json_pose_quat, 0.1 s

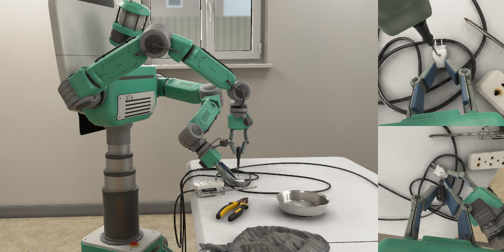R 582 -87 863, 0 0 -100, -88 -48 0, 16. L 559 -97 758, 68 14 -72, 20 -98 0, 17. Base. Camera 1001 -1444 1168, -41 90 -15, 91 41 -1
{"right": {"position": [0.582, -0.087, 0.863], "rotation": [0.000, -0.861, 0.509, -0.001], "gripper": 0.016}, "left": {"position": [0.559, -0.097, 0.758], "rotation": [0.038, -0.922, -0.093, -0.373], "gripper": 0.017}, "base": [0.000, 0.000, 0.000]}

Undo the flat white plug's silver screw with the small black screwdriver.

{"right": {"position": [0.584, -0.088, 0.862], "rotation": [0.000, -0.712, 0.702, 0.000], "gripper": 0.008}, "left": {"position": [0.560, -0.097, 0.758], "rotation": [0.038, -0.923, -0.093, -0.372], "gripper": 0.010}}
